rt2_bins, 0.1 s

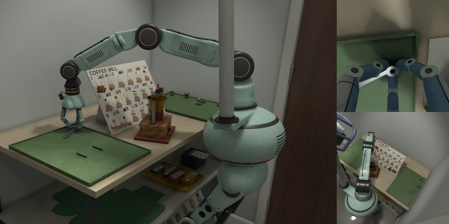R 537 373 29, 0 -4 -100, -58 -81 3, 17, tips 0 -17 146, 14 8 146, -15 9 146. Base. Camera -533 1267 563, 52 -79 -32, -82 -56 6

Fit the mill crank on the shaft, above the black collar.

0 128 129 129 128 128 128 251 128 128 128 128 128 128 128 128 128 128 128 128
